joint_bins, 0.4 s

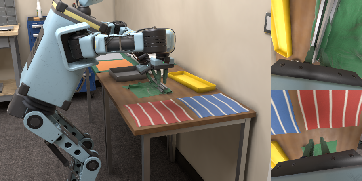R joints 129 43 -106 112 -86 79 -29, 472 -191 881, -1 0 -100, -99 -11 1, 23. L joints 115 21 -103 108 -125 78 5, 517 51 814, 43 1 -90, -90 -3 -43, 21. Torso joints 376. Base. Camera -106 -1612 1381, 28 90 -34, 95 -30 -1

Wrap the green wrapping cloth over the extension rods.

128 128 128 128 128 128 128 54 128 128 128 129 128 128 128 67 128 128 128 128
